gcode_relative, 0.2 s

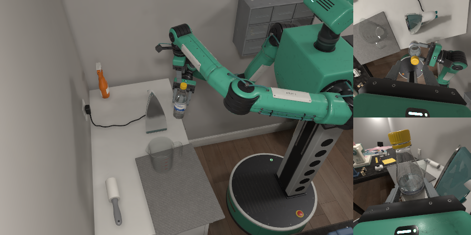R 586 -186 202, 40 88 -26, 92 -38 12, 59. L 588 -175 377, 0 0 -100, -41 -91 0, 59. Camera 821 832 1237, -14 -66 -74, -98 22 -1

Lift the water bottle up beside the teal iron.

T1 G91 G1 X4.0 Y10.6 Z11.5 A1.9 B4.8 C-0.4 S52.8
